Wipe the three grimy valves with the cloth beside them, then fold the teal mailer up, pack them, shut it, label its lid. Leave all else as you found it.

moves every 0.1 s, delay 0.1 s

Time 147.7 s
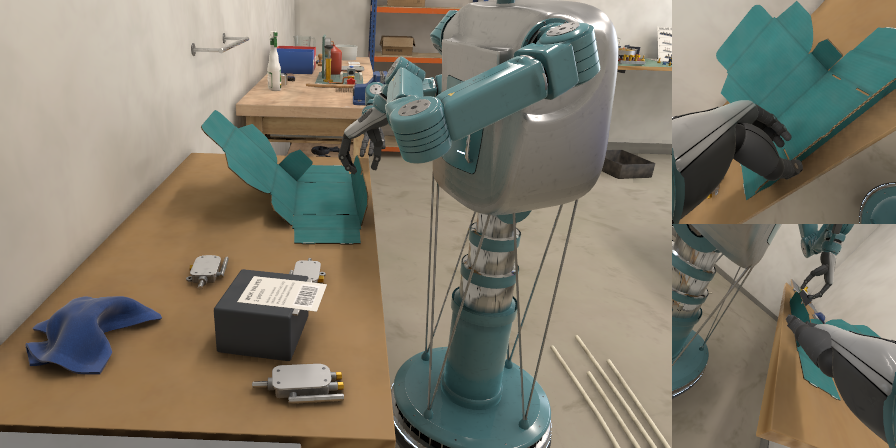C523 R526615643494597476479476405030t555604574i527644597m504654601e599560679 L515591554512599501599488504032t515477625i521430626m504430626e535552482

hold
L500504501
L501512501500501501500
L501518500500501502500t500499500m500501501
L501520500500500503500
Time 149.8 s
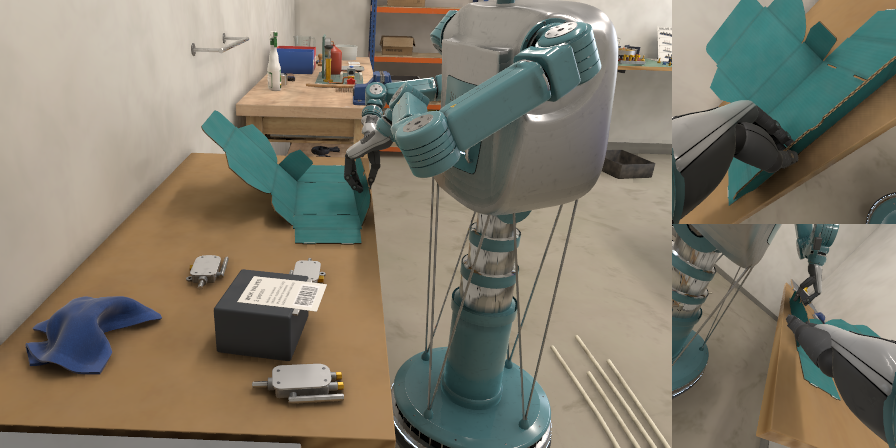C523 R526615643494597476479476405030t555604574i527644597m504654601e599560679 L515604554506600501600494503002t515464625i521447626m504447626e538559481

Lt502484494i499512495m500503497
Lt504473487i498519491m501507495
R498504495499500500500 L499501500t504472486i498520490m501508495
R494510487495499501500 L498503500i497521490m501508496
R493511478494499501500 L496504500t503474488m500508496
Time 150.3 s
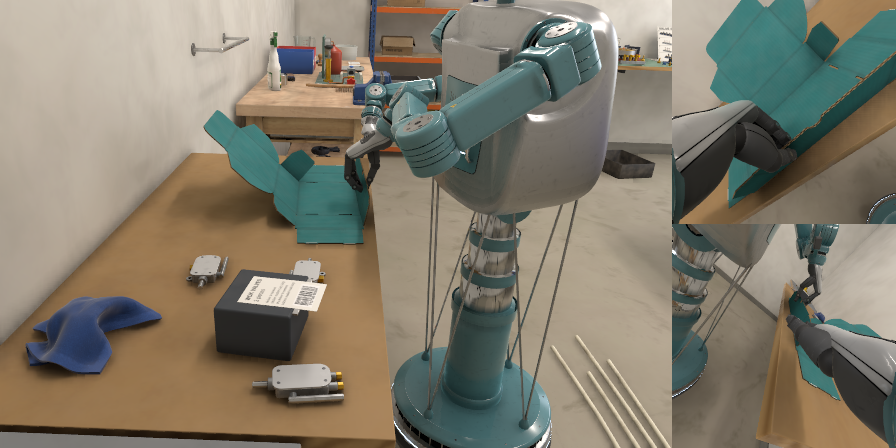C523 R525617640494596472480471406030t555604574i527644597m504654601e598562679 L515604554505600501600495503000t515461623i521449625m505448624e538559481

R496507472 L495505500
R494502477 L496506500t504473487
R486499489
R479497497
R477497497501500499500
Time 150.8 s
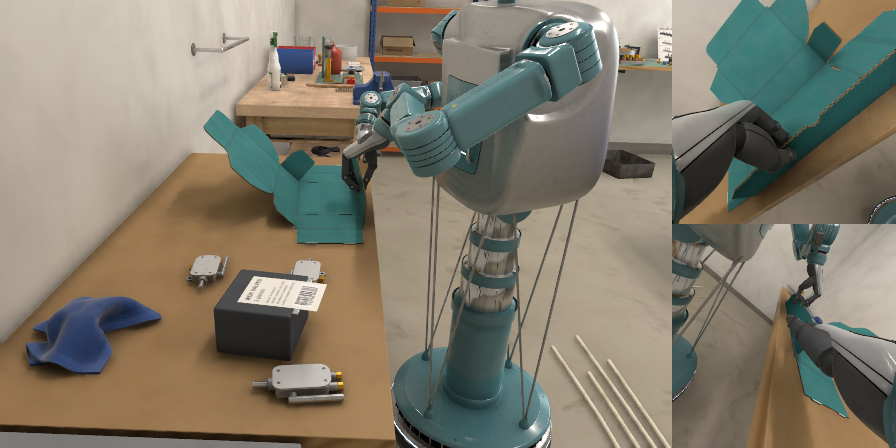C523 R518617632494595471480470407030t555604574i527644597m506653602e592566678 L513604554505600501600495503000t515461623i522449625m504449624e538558481

R477494494504499499500m499500500
R479491492508499499500m497500500e472490512
R481487490512498498500e469484514
R483486488515497498500e465481514
R484485487515497498500m497500500
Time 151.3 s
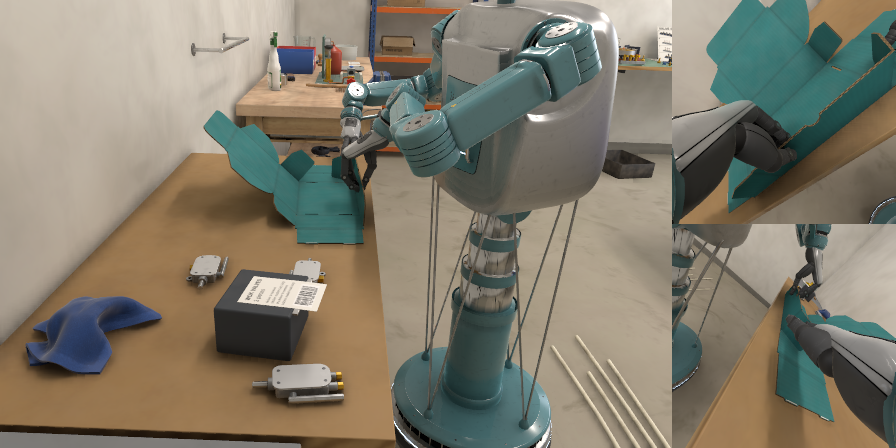C523 R509613628498599487483487402030t555604574i527644597m505653602e576560684 L513604554505600501600495503000t515461623i522449625m504449624e538558481

R485486485515497498500m498501499
R486487483515497498500
R488488481515498498500
R491488480515498498500
R494488480515497498500
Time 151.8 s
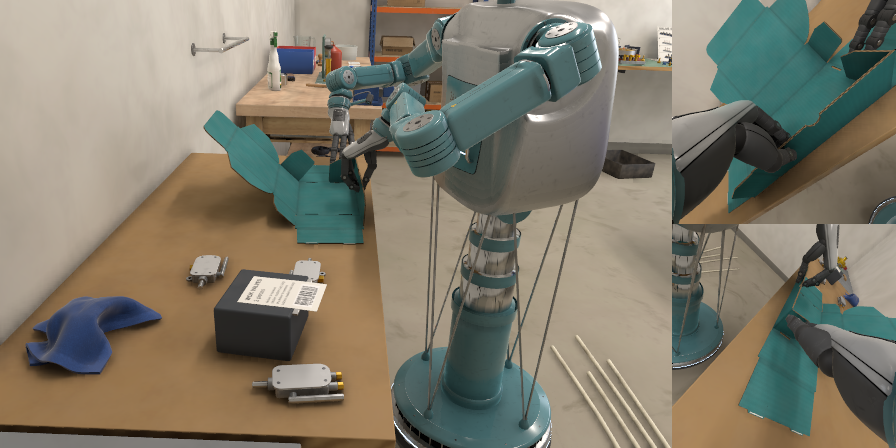C523 R502605620502598518489518402030t555604574i527643598m503654602e554554685 L513604554505600501600495503000t515461623i522449625m504449624e538558481

R499489479515497499500i500501498m501500500 Lt505473487m500506497
R504490479514497499500
R509492481511498500500
R514496484506499500500
R514499489502499500500i501500500
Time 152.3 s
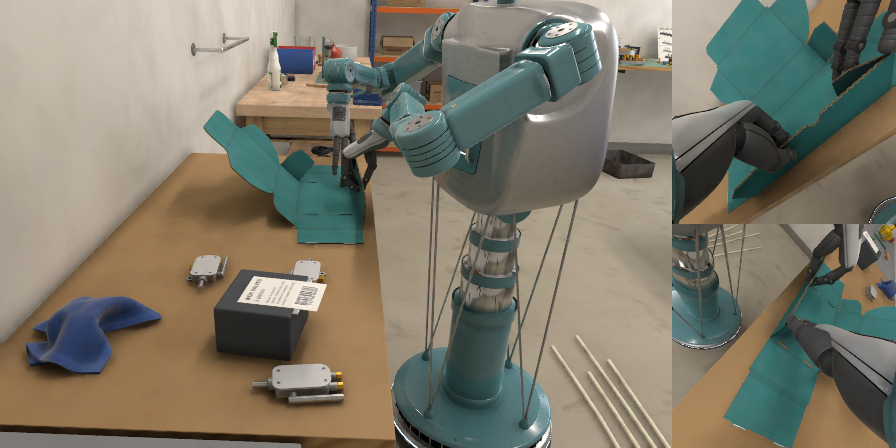C523 R506601612503593536492536407030t555604574i526643596m504654602e541561675 L513604554505600501600495503000t516461623i522449625m504449624e538558481

R508500495
hold
hold
hold
Ri502500500
hold
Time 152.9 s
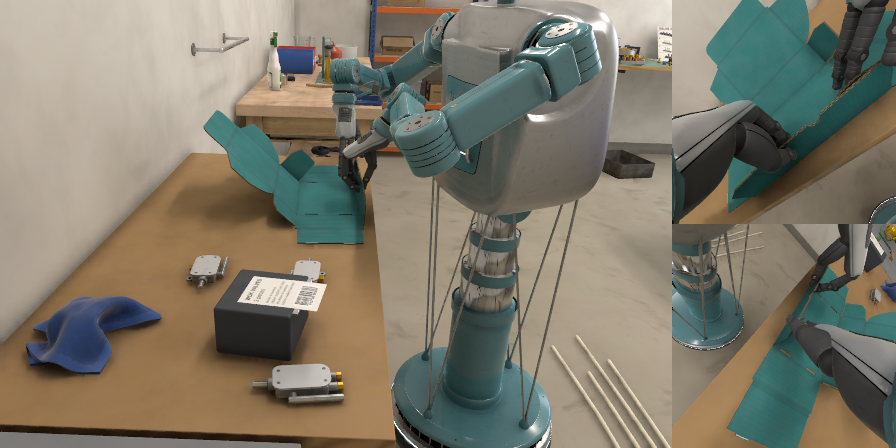C523 R508601610502593536493536407030t555604574i527643597m504654602e542562675 L513604554505600501600495503000t516461623i522449625m504449624e538559481

Li497521489
R493500509498500500500
R482500524493501500500
R478496538490502500500
R484489546490502500500i500501500e526456534
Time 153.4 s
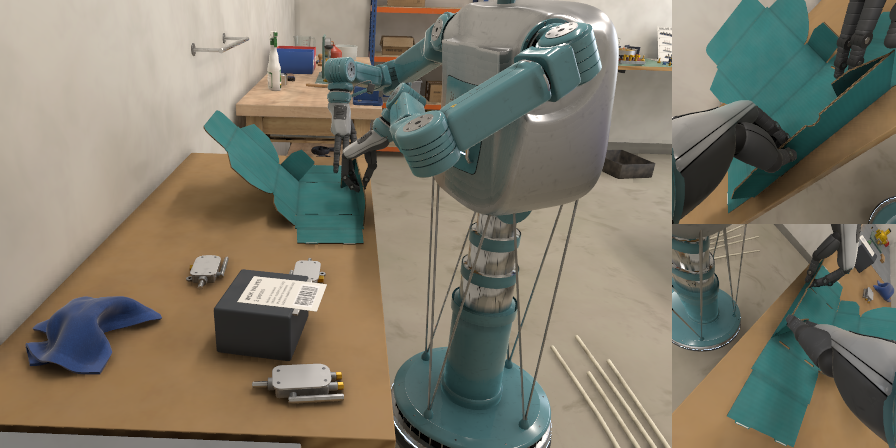C523 R502600621503596527491527404030t555604574i528643597m504654602e546555682 L513604555505600501600495503000t515461623i521449625m504449624e538559481

R491484545491502501500i499500500e526453529
R493484539493501501500i499500500e525474518
R495487535493501501500e526502507
R502501532490502501500e536528499
R509517530486504502500
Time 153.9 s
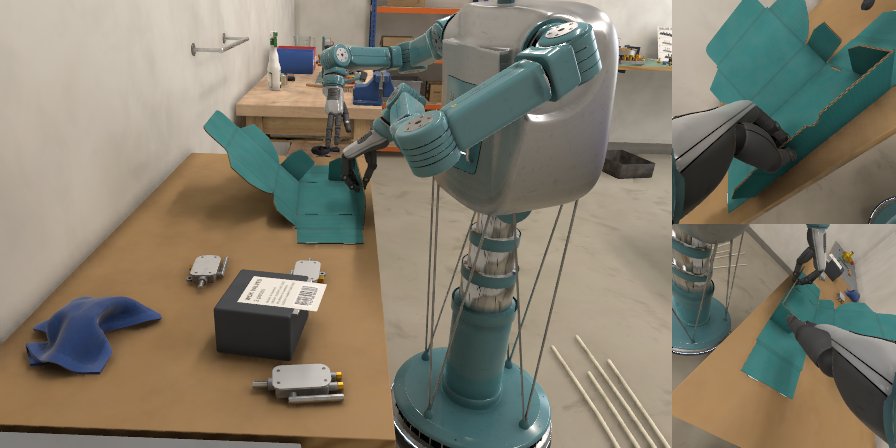C523 R501596640501600509488509401030t555604574i527643597m504654602e562548689 L513604555505600501600495503000t515461623i521449625m504449624e538558481

R513526529484505502500
R515528528484505502500
R515528527484504503500
R514529527484504503500
R513529527483504502500
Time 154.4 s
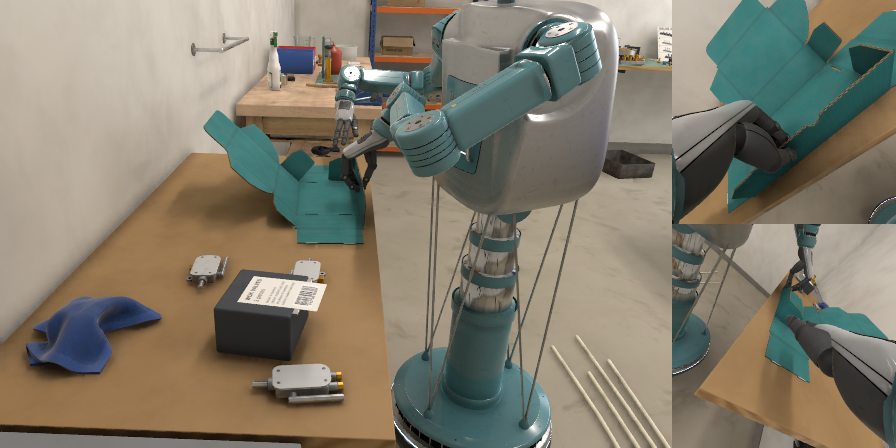C523 R509610653495598479480478405030t555604574i527643597m504654602e581564681 L513604555505600501600495503000t515461623i521449625m504449624e538558481

R512530526484504502500
R510535525489503502500
R508539523
R504528515
hold
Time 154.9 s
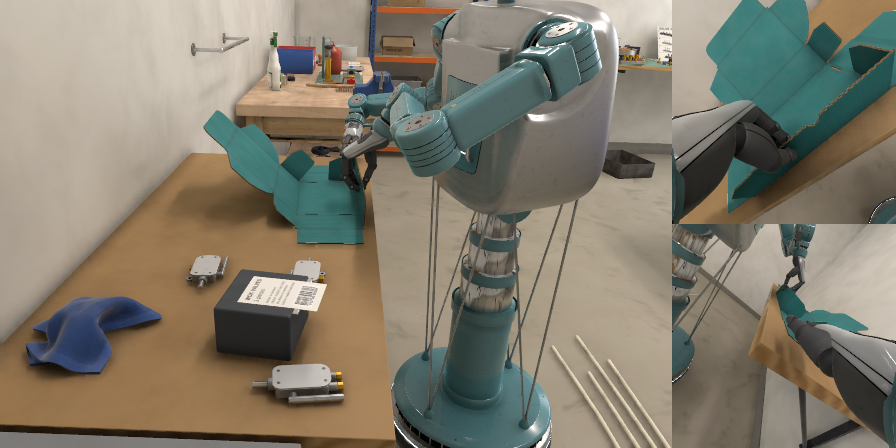C523 R513626663491593465477464409030t555604574i527643597m504654602e581571676 L513604555505600501600495503000t515461623i521449625m504449624e538558481

R500502501
R500500500500500500500 Lm501505498
hold
R499500500
R499501500 L502504500
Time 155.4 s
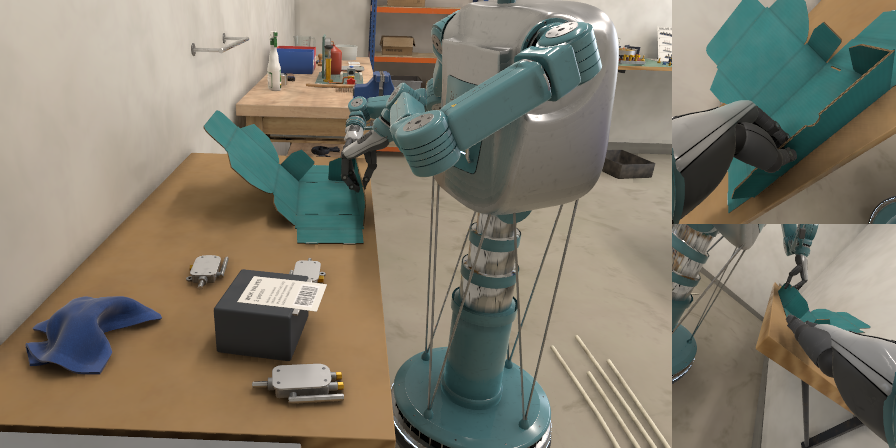C523 R513626663491593466478464409030t555604574i527643597m504654602e581571676 L513604554505600501600495503000t515461623i521449625m505448624e538558481

R501503500500501499500 L503498500
R502504500500502500500 L502492501500500498500e496494501
R503503500500502500500 L500486501500501498500
R504503500500502500500 L498484500500502498500
R504504500500502500500 L495486500500502498500
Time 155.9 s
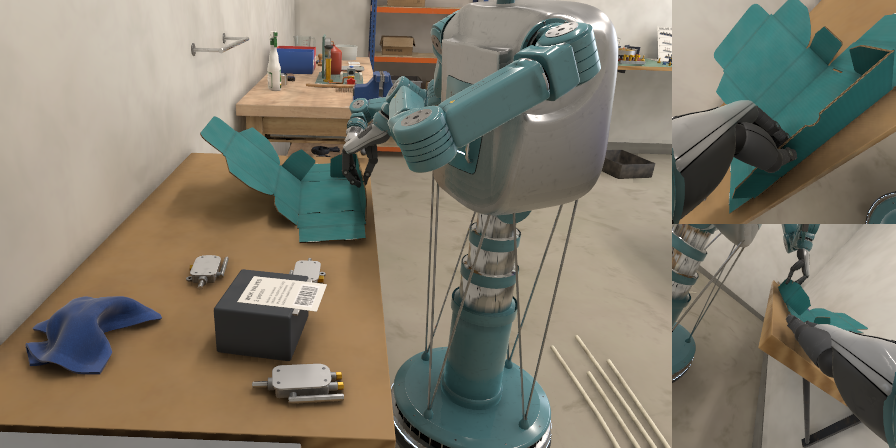C523 R515627663490593466474465410030t555604574i527643597m504654602e583572676 L514598555508600501600492501000t516461623i521449625m505448624e537556481

R503504499500502500500 L491487500500503498500
R503504499500502500500 L490487500500503497500
R501503496 L492489500500503498500
R499502490
R496500485
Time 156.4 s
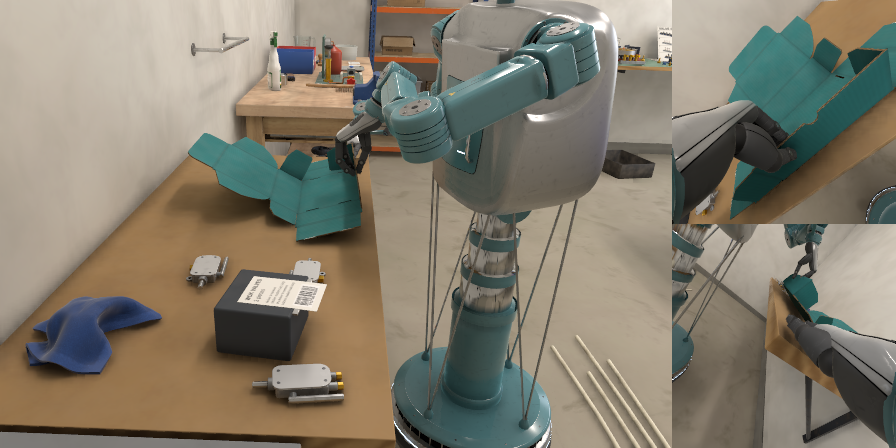C523 R515629661490593466473465411030t555604574i527643597m504654602e585573674 L510593555511599500599489497000t516461623i521449625m505448624e535552481

R495500483
R495500482
R495500482 Lt505474488i498522488m500506497
R495500486 L500503500
R496499493 L500509500500500501500
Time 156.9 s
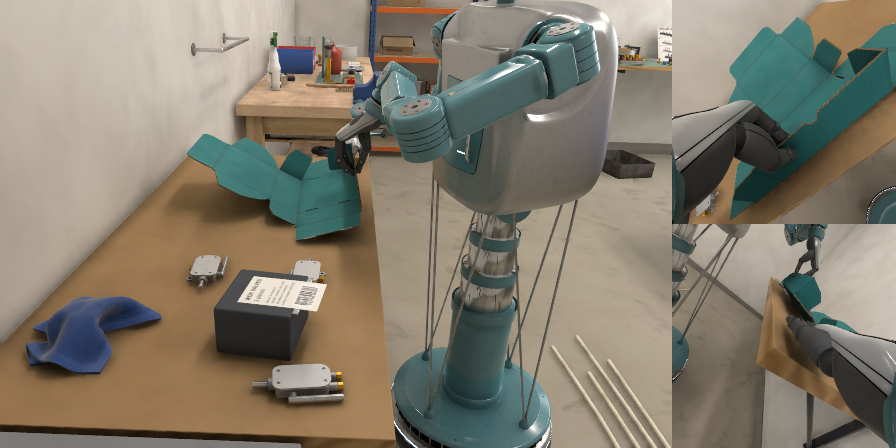C523 R512629652490594466473465411030t555604574i527643597m504654602e585575672 L510594555511599500599489497000t516461623i521449625m504448624e535552481

R497498498 L500514500500500502500
R497498501 L500515500500500502500
R497498501 L500515500500500502500
R496498501m501500500 L500516500500500502500
R497498501 L500514499500500502500
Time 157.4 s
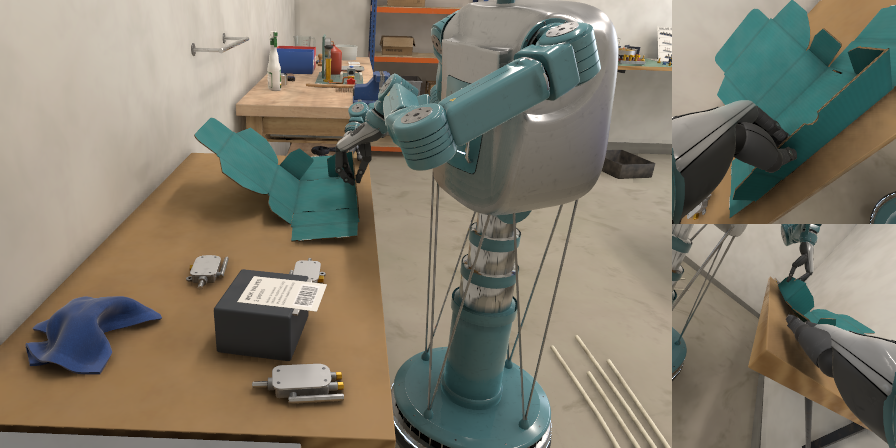C523 R510628652490594466473465411030t555604574i527643597m504653602e584575673 L510602555507600500600493497000t516461623i521449625m504448624e537556481

L501509499
L501505500
L501504500
L501505500e499499500
L501504500500500500500
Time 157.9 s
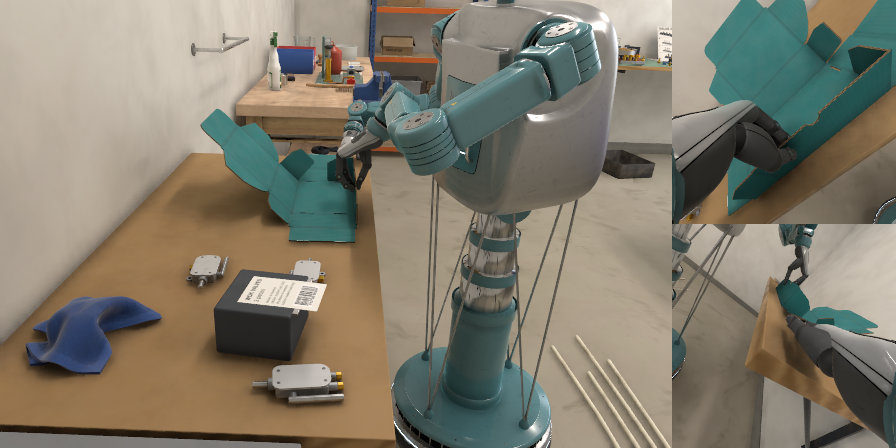C523 R510628652490594466473465411030t555604574i527643597m505653602e584575673 L510604555506600500600494497000t516461623i521449625m504448624e538557480

hold
hold
R501488497501500500500m499500499e506493505
R502475495502500500500
R502469492502499499500
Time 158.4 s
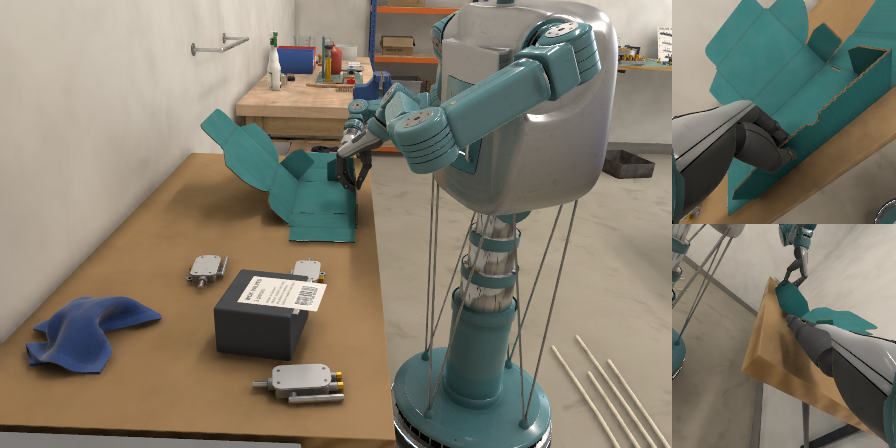C523 R511623651490594468472466410029t555604574i527643597m504652603e586572674 L510604555505600500600495497000t516461623i521449625m504448624e538557480

R501470491503498499500
R498471489504496499500
R496471488504495499500
R496472485505495499500m501502499
R496474483505495499500
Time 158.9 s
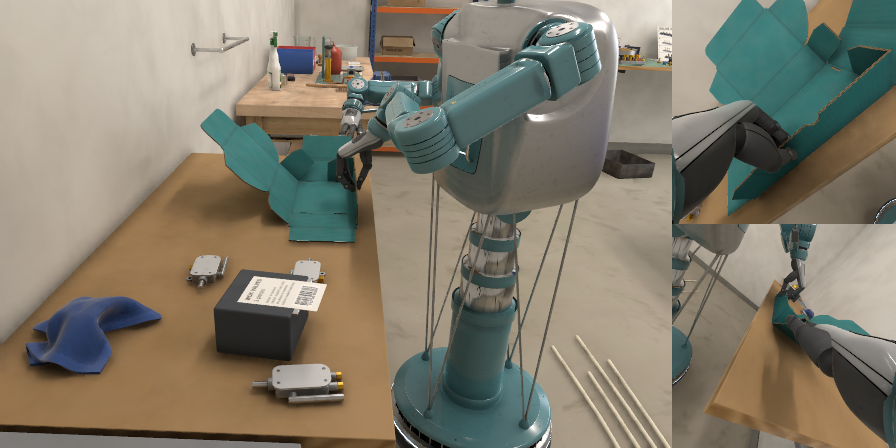C523 R510607645494597475478474406029t555604574i527643597m504652603e585567679 L510604555505600500600495497000t516461623i521449625m504448624e538557480

R496476480506494499500
R496477479506494499500m501501498
R496479477506494499500m501502498
R496480475506494499500
R496483473507495499500
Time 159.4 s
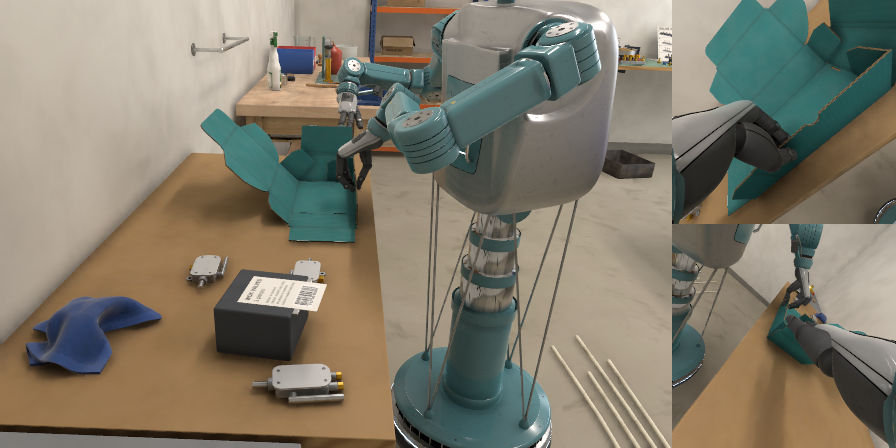C523 R508596635498599486487486402030t555604574i527643597m504654602e576561684 L510604555505600500600495497000t516461623i521449625m504448624e538557480

R496485472507496499500m501500500
R498489473506498500500m501498501e475481507
R499493474506499500500e476481506
R500496474508499499500m500501498
R500498474511500499500m500503496
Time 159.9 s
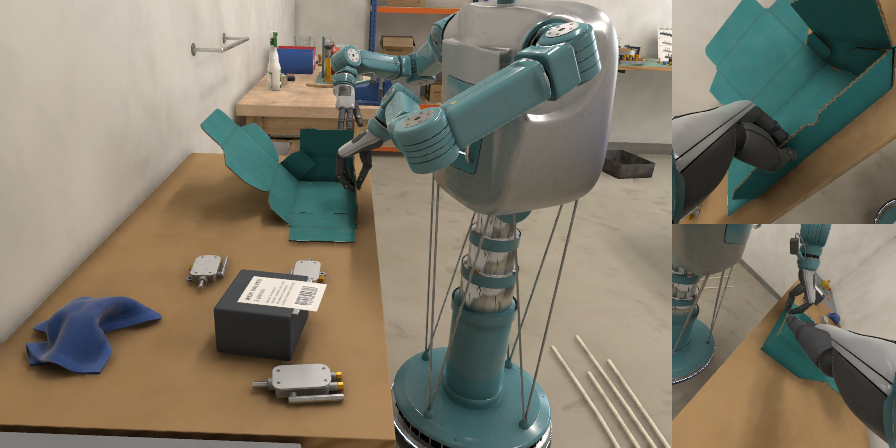C523 R507591620501600502491502400028t555604574i527643597m505651604e561550688 L510604555505600500600495497000t516461623i521449625m504448624e537557480

R501501477512500499500m500503496e465484496
R501504480513500499500e468507486
R500508482514500499500e469525477
R499510484516500499500m500502498
R499511489517500499500m500502498
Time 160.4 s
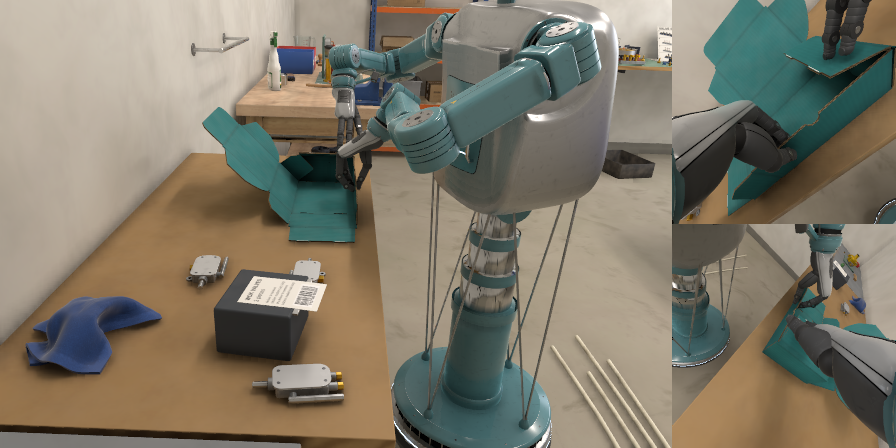C523 R507593612503597524491524403030t555604574i527643597m505653601e544553681 L510604555505600500600495497000t516461623i521449625m504448624e538557480

R500510494518499499500m500502498
R500508498514499499500m499500501
hold
R500499503498500500500
R500495505489500500500m500499501
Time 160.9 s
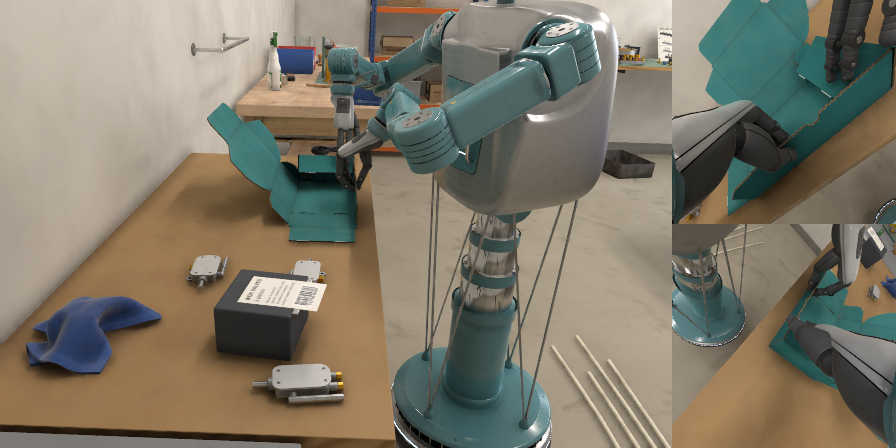C523 R506595611503592538492538408031t555604574i527643597m505656599e538558675 L510604555505600501600495497000t516461623i521449625m504448624e538557480

R500492508484500500500m500499502
R501492511483500501500m500499502 Lt504477490i498520490
R501494513485500501500 L502503500t502489496i499509496m500502499
R499496512488500501500m499500500e519461521 L504503500t500501500i500499500m500499500
R497495508490498501500m500499500e520506505 L505502500i500499500
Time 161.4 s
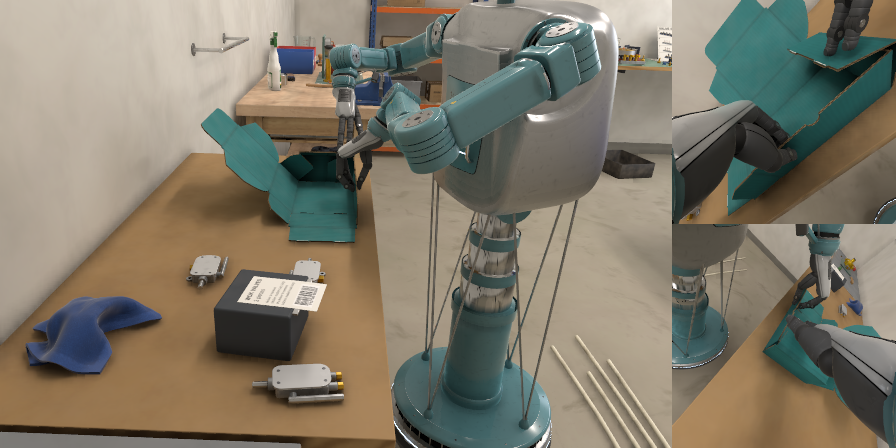C523 R507592616501599512491512401030t555604574i527643597m504654601e551542688 L511604555505600500600495497000t516462623i521448625m504448624e538557480

R499497514491500501500e532555488 L505502500500499500500
R503500529490503500500m500499500e545557487 L506500501t500499500i500499500m500499500
R507501541491505500500m500501498e548533492 L508499501500499500500t500501500i500498500m500497500
R509501547494505500500 L505498501t500508500i500486500m500489500
R511502549496506500500m500503495 Lt500516500i500477500m500484501
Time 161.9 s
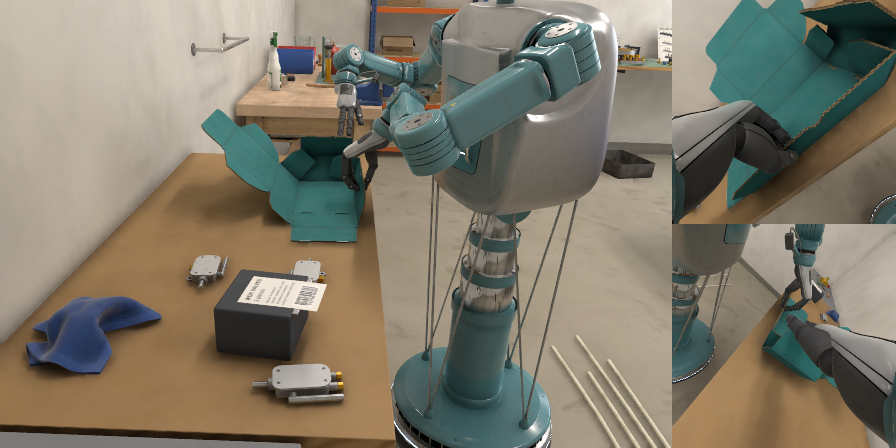C523 R509591633499600494485494401028t555604574i527643597m504650606e572561684 L514604555505600501600495499012t516467624i521440626m504441624e538558481

R511502551496506500500m500503496 Lt500519500i500479499m500484501
R508500545497508500500 Lt500512501i500489500m500487501
R497494520499512500500 Lt500505500
R486488494501516499500 L500495500499500499500t500499500i500501500m500497500
R480484481502517499500 L500475499500500496500t500504500i500496500m500494500
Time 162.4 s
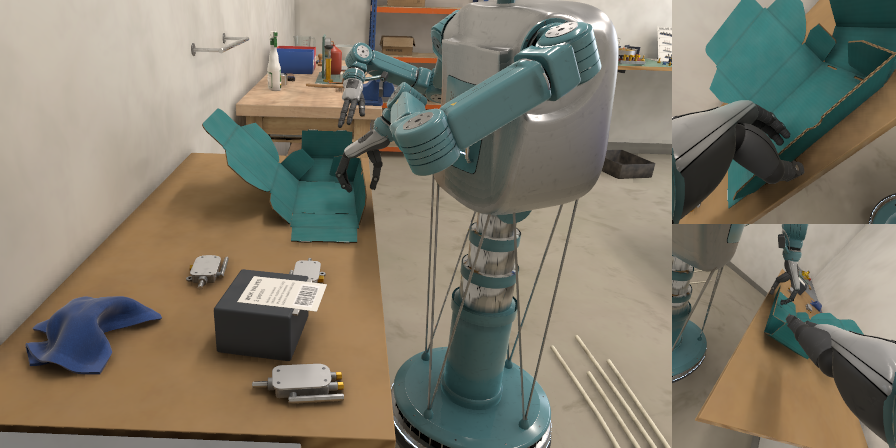C523 R508587643497600491465491407028t555604574i527643597m504650606e581564682 L514602555507600500600493499041t516481624i521425625m504425625e538557481

R479483479502518499500 L501457496500501493500t500502500i500498500m500498500
R479483480501518500500 L508459483500505494500t499507500i500493500m500493500
R479484480500518500500 L515473467501509497500t500502500i500498500m500498500e509484462
R479483479500518500500 L519490454502512501500t500507500i500493500m500493500e524490444
R481484481501516500500 L518503448502514503500t500502500i500498500m500498500e539493436
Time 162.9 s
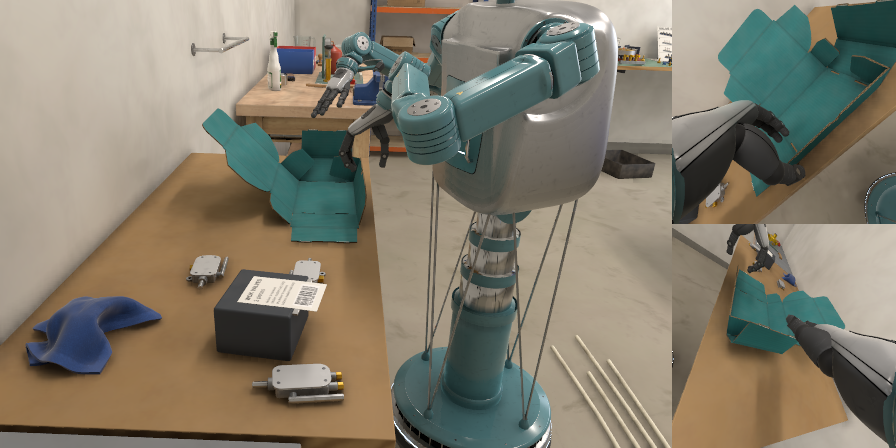C523 R497579633496600495437493422028t555604574i527643597m504651606e572560685 L520588540511599500598489485056t515488624i521418626m504418626e540550467

R489491489500510500500 L507512447501515504500t500507500i500493500m500493500
R497497497500504500500 L497516447501515504500t500502500i500499500m500498500
R500500500 L496517446502513503500t500507500i500494500m500493500
L501515444502512503500t500502500i500498500m500498500
L509513444501511504500t500507500i500493500m500493500
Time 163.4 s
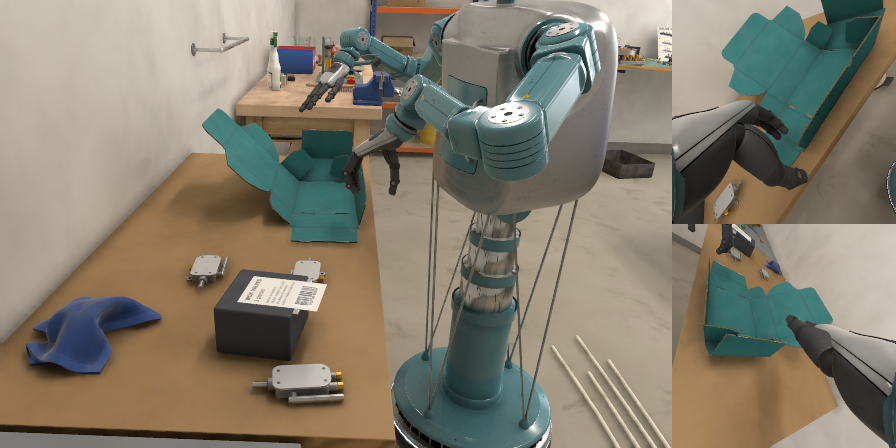C523 R495577632496600495433494426028t555604574i527643597m504651606e569558686 L520595512505600501592496461068t515494624i521412626m504412626e569545437

L516510445501511504500t500503500i500498500m500498500
L524506448501511503500t500508500i500493500m500493500
L530503450501511503500t500503500i500498500m500498500
L536500454502512503500t500507500i500493500m500493500
L539498458502512503500t500503500i500497500m500497500
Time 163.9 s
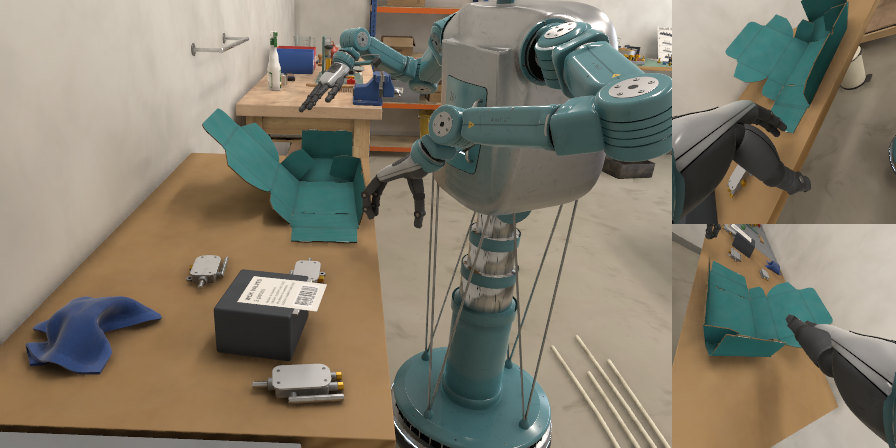C523 R495577632496600495433494426028t555604574i527643597m504651606e569558686 L534597486499600504582503443084t515502624i521404626m504404626e604530427

L540495464501512503500t500508500i500492500m500492500
L540494469501512503500t500502500i500497500m500498500
L534497467501513503500t500506499i500494499m500493500e539481513
L525502461501512503500t500505499i500495499m500494500
L516504465502510503500
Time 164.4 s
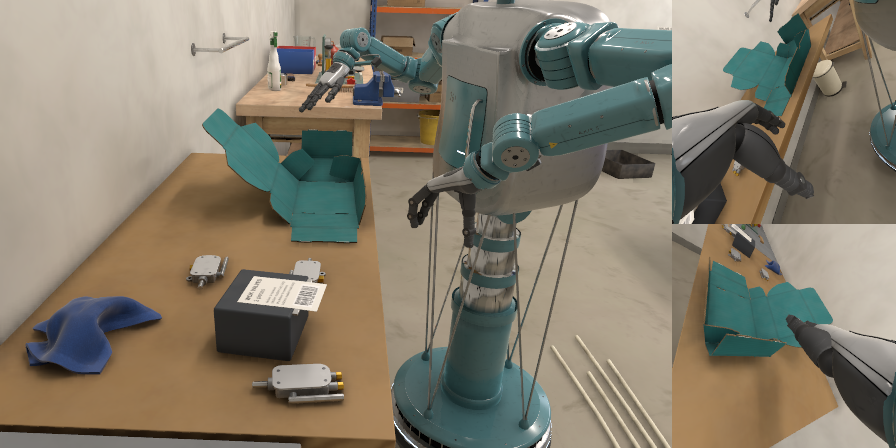C523 R495577632496600495433494426028t555604574i527643597m504651606e569558686 L550596467494600507569509428096t515510624i522395625m504395626e628518431

L508502480501506502500
hold
hold
hold
hold
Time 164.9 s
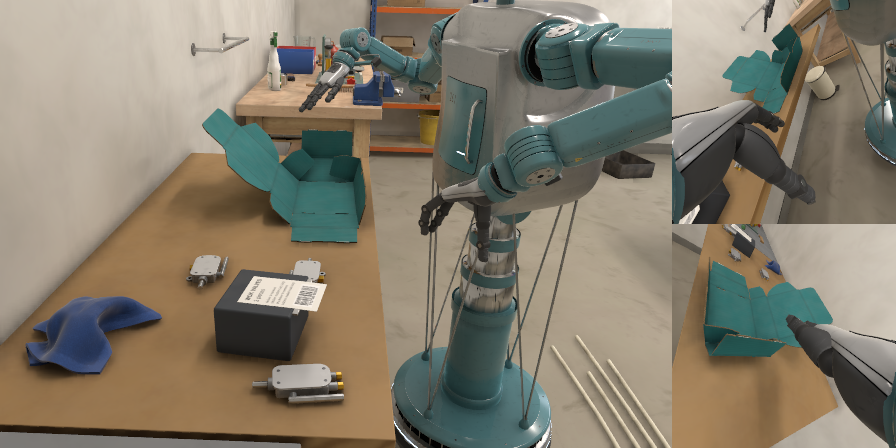C523 R495577632496600495433494426028t555604574i527643597m504651606e568558686 L551597464494600507566510425096t515512623i521396625m504394626e630517432

hold
hold
R500500499
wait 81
Rm500504495
hold
hold
Rm500502497
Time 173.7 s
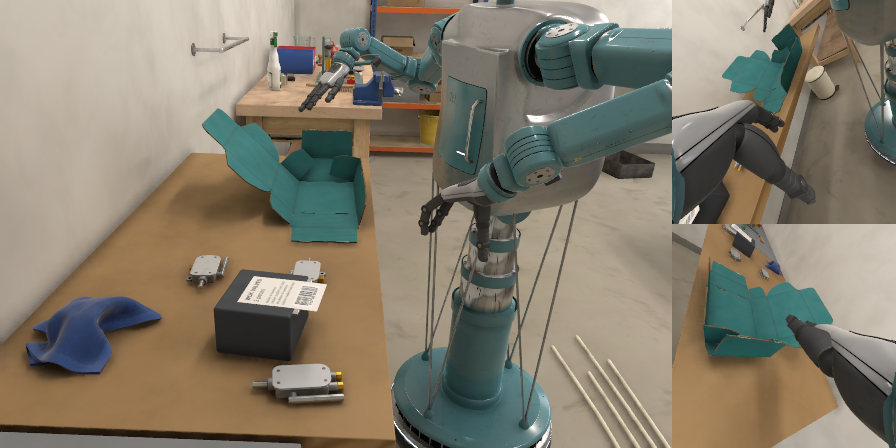C523 R495577631496600495433494426029t555604574i527643597m504652605e568558686 L551597464494600507566510425096t515512623i521396625m504394626e630517432

hold
hold
Rm500503496
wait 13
B500500498
B499498488
B497494471
B495491454
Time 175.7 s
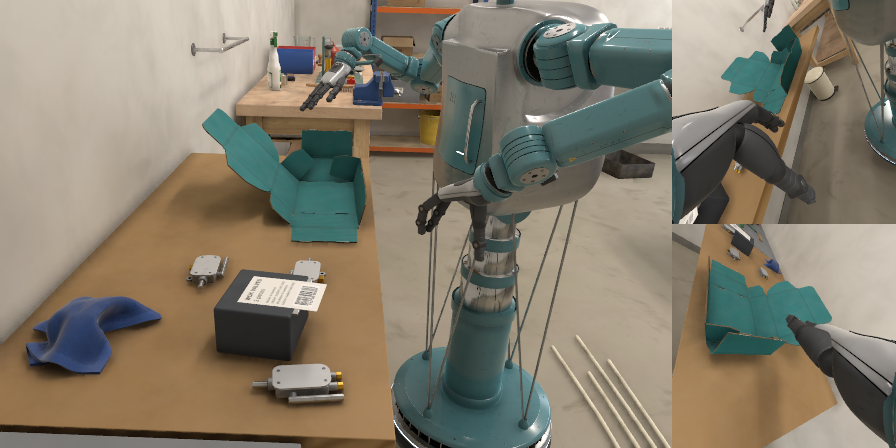C523 R498577637496600496430494429029t555604574i527643597m504652604e574558688 L547597467494600508563510423096t515512623i521396625m504394626e625517432

Rm500502498 B493489444
Rm500503496 B493488442
Rm500502497 B494489447
Rm500503497 B496492460
Rm500502497 B498496479
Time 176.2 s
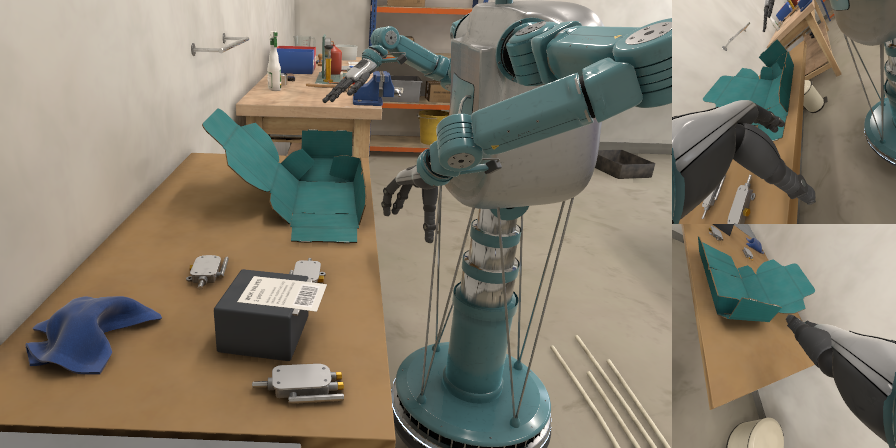C523 R517577663495600496417493445030t555604574i527643597m504654602e601558697 L531597487496600508546510412096t515512623i521396625m504394626e600517436

R500500499
Rm500499500
hold
hold
hold
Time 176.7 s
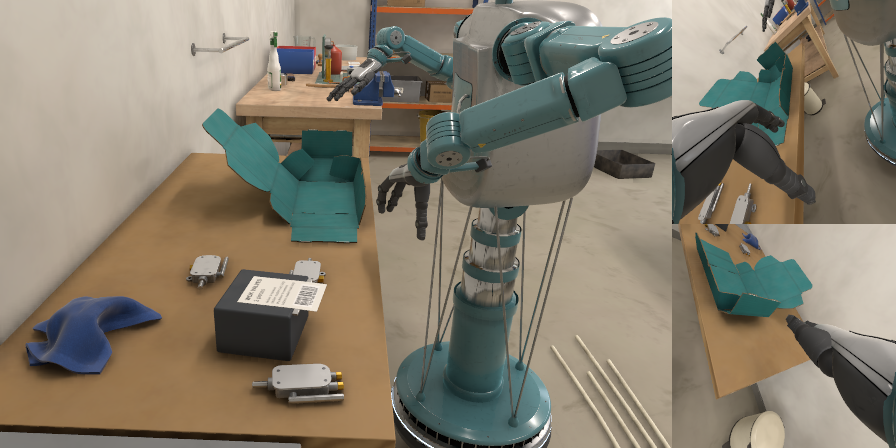C523 R518577663495600496417494445030t555604574i527643597m504653602e602558697 L531597487496600509546510412096t515512623i521396625m504394626e599517436

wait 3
Lt507496501i500495498m500499499
Lt537474501i501489495m500490498
Lt558443487i503473485m500477494
Lt552417467i505465475m500463485
Lt513410453i504470477m500468483
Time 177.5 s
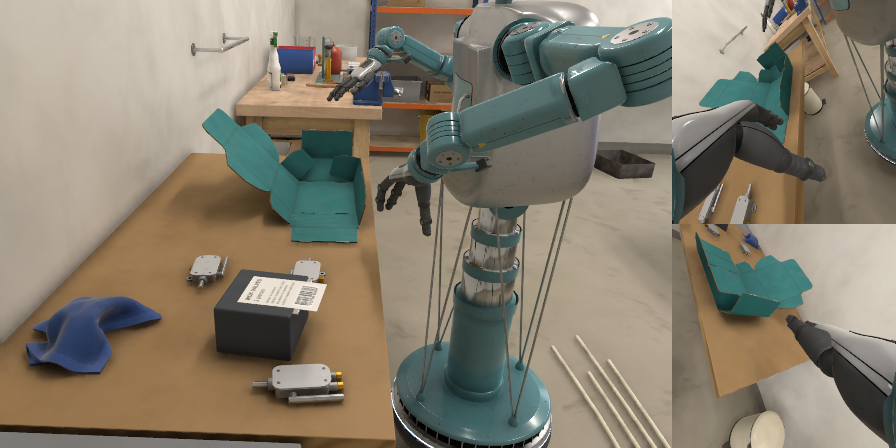C523 R518577663495600497417494445030t555604574i527643597m504653602e602558698 L531597487496600509546510412084t562478620i523380617m504378622e599517437

Lt487435462i503482483m500477484
Li501493492m500488489
Lt486488494
Lt491495499i500500499
Rt505498502i499498503m500500501
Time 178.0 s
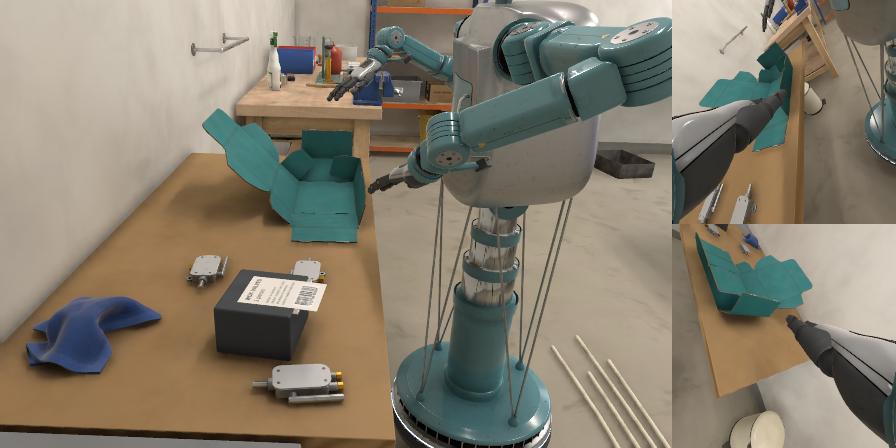C523 R518577663495600497417494445030t555604574i527643597m504653602e602558698 L531597487496600509546510412031t559398576i526357598m504347602e599517437

Rt520479513i498489511m500493507
Rt521449532i496480518m500479517 Lt499499499
Rt497421545i496472521m500462521 Lt502500499
Rt453408539i496474517m500463516 Lt501500499
Rt442428521i498481511m500474508 Lt501500499
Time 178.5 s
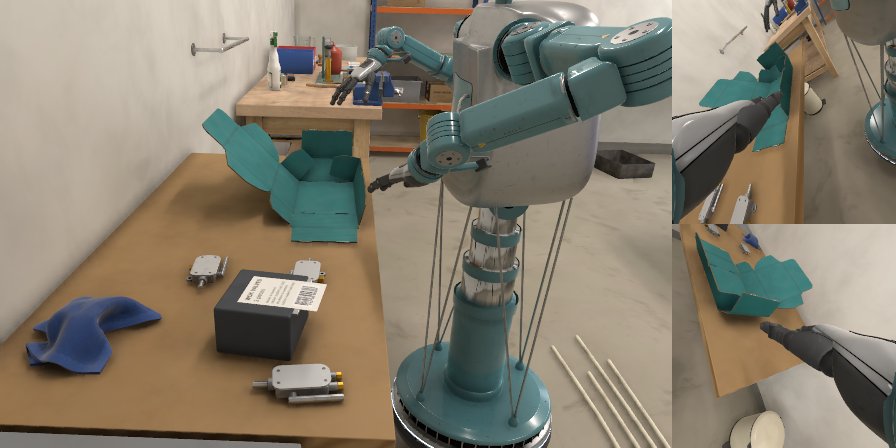C523 R518577663495600497417494445072t562531620i522617619m504619623e602558698 L531597487496600509546510412030t557397575i526357597m504347602e599517436

Rt455458504i499489505m500488502
Rt479481497 Lt499499500
Rt492493498
Rt496500500m500499500
R497499487500502500500t498504501i500495501m500495500 L500502501500501500500t501500500
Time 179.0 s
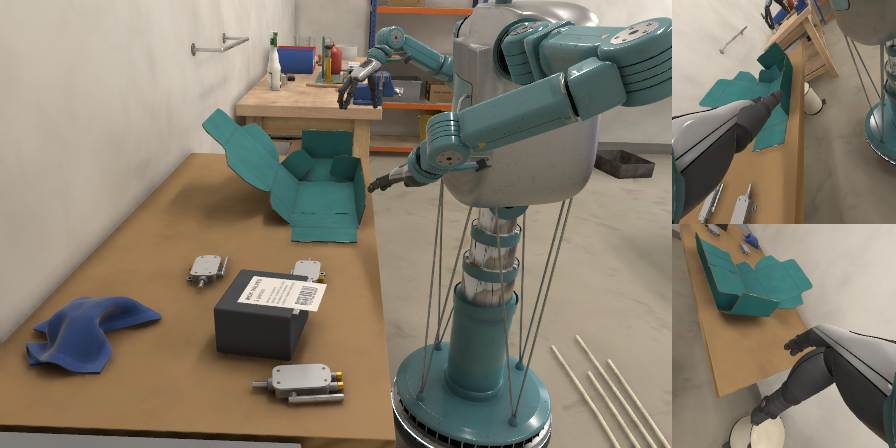C523 R518577663495600496417494445096t516488623i521606624m504607625e602558698 L531597487496600509546510412029t556396575i526357597m504347602e599517436

R492497467501505499500t499505501m500494500 L500505503501502500500t500500499
R488496460501506498500t500507501i500493501m500490500 L500507503t499500500
R487496467501505499500i500494500m500495500 L499506502
R486498475500504499500t500505500i500495500m500495500 L500504502500501501500t494498500
R486498480500504499500t499500500i499500500m500499500e472475507 L501503502500502501500t498499500
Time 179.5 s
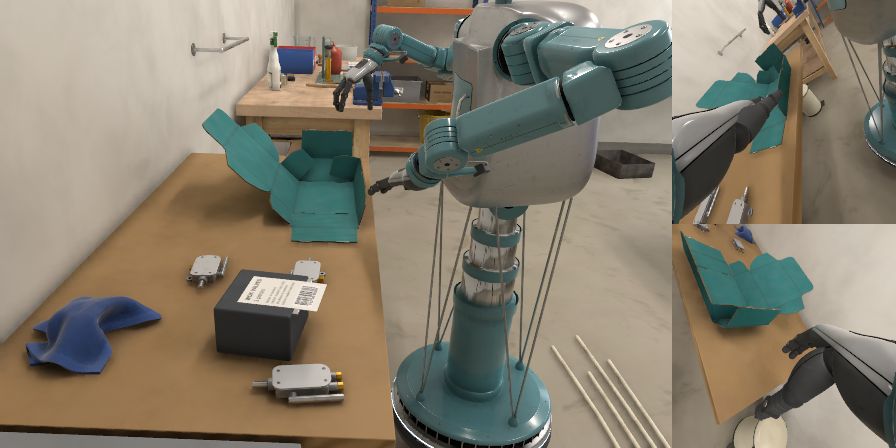C523 R512576647497600499412497452084t515497625i521596625m504597625e589545704 L531599488495599510544511411029t554396574i526357597m504347602e597518436

R486498480500505499500t500508501i500496501m500496500e470500497 L500504502t501500500
R486498473500505499500t500502500i500496500e462532483 L499505503501501500500
R486497465500504499500t500503500i500496500m500495500e454543473 L500506503501502500500
R486496459500505499500t500504499i500494499m500495500 L500506503501502500500t501500500
R488496453501506499500t500508499i500497499m500495500 L500507503501502500500
